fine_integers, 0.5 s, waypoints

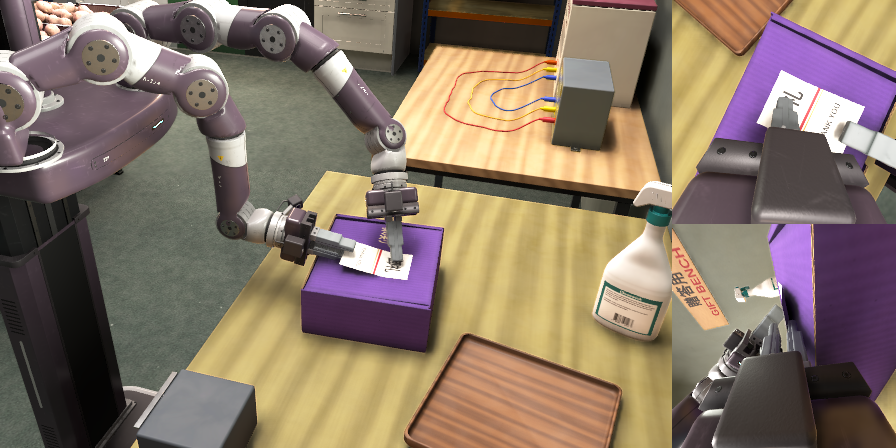R 558 26 985, 98 8 -16, -16 -1 -99, 13. L 649 43 984, 27 -53 -80, -93 -35 -8, 0. Base. Camera 833 -945 1659, -25 82 -52, 95 30 2
55807,2649,98461,-13716,12621,-10713,1322,64905,4277,98394,22310,-15839,8039,0,0,0,0

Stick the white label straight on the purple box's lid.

53123,1717,99101,-13729,12621,-10702,1323,64863,4270,98093,22356,-15846,7990,0,18,-15,-2
